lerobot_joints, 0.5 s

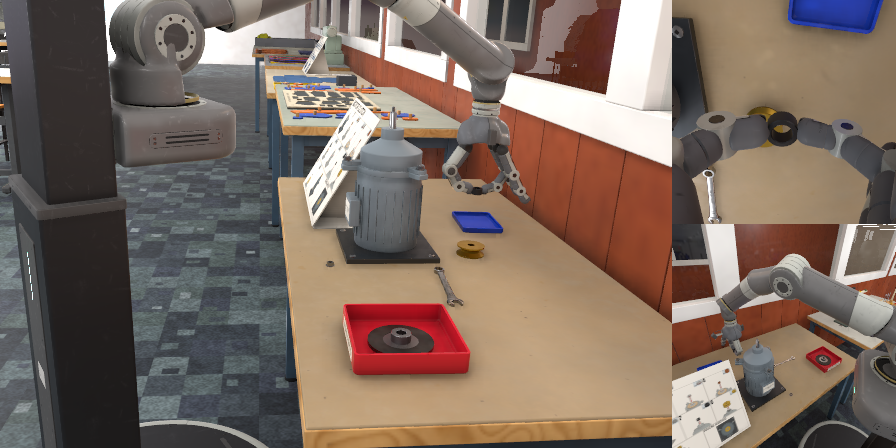R joints -6 65 -22 62 6 67 -7, 763 -67 121, 0 0 -100, 88 -48 0, 19, tips 0 -23 157, 30 107 171, 0 19 159, -30 102 174. Torso joints 762. Base. Camera -317 -1035 488, 55 77 -31, 82 -57 4
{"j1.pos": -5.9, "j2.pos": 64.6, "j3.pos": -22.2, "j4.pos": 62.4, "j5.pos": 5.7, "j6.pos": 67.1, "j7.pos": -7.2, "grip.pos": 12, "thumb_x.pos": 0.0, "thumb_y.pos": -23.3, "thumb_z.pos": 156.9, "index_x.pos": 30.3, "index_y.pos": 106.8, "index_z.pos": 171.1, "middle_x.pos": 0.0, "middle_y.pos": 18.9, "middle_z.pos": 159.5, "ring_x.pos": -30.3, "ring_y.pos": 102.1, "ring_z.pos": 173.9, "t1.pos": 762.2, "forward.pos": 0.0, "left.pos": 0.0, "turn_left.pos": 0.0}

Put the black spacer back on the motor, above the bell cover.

{"j1.pos": -11.4, "j2.pos": 49.4, "j3.pos": -25.9, "j4.pos": 76.0, "j5.pos": 3.0, "j6.pos": 70.6, "j7.pos": -8.8, "grip.pos": 3, "thumb_x.pos": 0.0, "thumb_y.pos": -17.2, "thumb_z.pos": 154.3, "index_x.pos": 30.3, "index_y.pos": 107.1, "index_z.pos": 170.8, "middle_x.pos": 0.0, "middle_y.pos": 8.6, "middle_z.pos": 154.8, "ring_x.pos": -30.3, "ring_y.pos": 107.8, "ring_z.pos": 169.9, "t1.pos": 762.2, "forward.pos": 0.0, "left.pos": 0.0, "turn_left.pos": 0.0}
